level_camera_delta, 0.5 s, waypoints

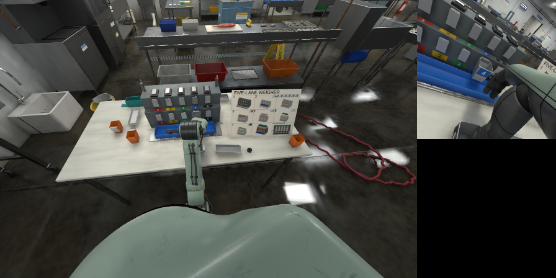R -67 600 495, -3 99 12, 20 -11 97, 77, tips 19 8 149, 31 105 150, 8 104 150, -13 48 80. Base. Head -38 52. Camera 747, 0 79 62, 100 0 0

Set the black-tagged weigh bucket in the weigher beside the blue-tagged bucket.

R504532470499470494501t500500500i500500500m500499500r500500500
